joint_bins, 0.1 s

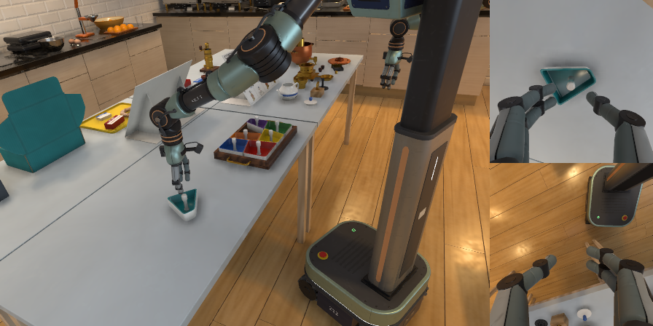R joints -46 52 127 35 -72 -64, 208 -358 173, 0 0 -100, -7 100 0, 44, tips 0 -31 145, 12 30 147, -12 30 146. L joints -9 54 57 64 -63 -70, 298 657 110, 0 -1 -100, -76 64 -1, 45, tips 0 31 146, 12 -30 146, -12 -30 147. Torso joints 890. Base. Camera -492 1007 686, 68 -51 -53, -64 -77 -7

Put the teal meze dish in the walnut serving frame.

128 128 128 128 128 128 91 128 128 128 128 128 128 128 128 128 129 127 126 127 128 127 91 128 128 128 128 128 128 128 128 128 128 128 128 128
